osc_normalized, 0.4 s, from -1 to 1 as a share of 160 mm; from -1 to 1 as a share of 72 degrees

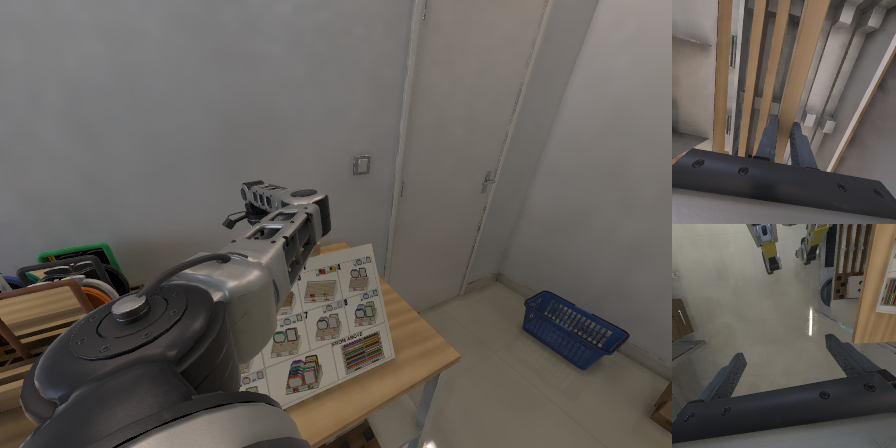R 324 -110 404, 0 0 -100, 0 100 0, 110. L 253 712 168, -1 0 -100, 17 98 0, 18. Base. Head 55 25. Camera 93 76 563, 52 74 -42, 82 -57 0

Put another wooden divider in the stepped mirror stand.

[0.000, 0.000, 0.000, 0.000, 0.000, 0.000, -1.00, 0.007, 0.001, -0.111, 0.000, 0.001, 0.000, 1.00, 0.000, 0.000, 0.000, 0.000, 0.000]
